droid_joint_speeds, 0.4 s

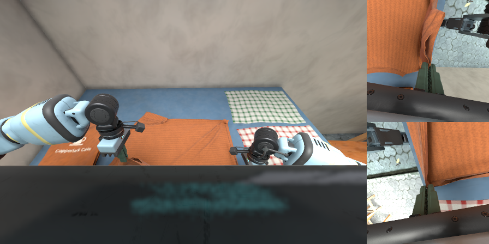R joints 38 60 -60 127 -109 94 -28, 226 -270 877, -29 3 -96, 96 -3 -29, 3. L joints 72 54 -76 130 91 -100 -16, 260 223 995, -28 1 -96, -96 1 28, 4. Torso joints 521. Base. Head 0 52. Camera 82 0 1438, 62 0 -79, 0 -100 0

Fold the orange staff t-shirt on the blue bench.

[-0.01, 0.01, 0.00, 0.02, -0.01, 0.00, 0.02, 0.95, -0.01, 0.01, 0.00, 0.02, 0.00, 0.01, 0.01, 0.95, 0.000, 0.010, -0.003, 0.000, 0.00, 0.00]
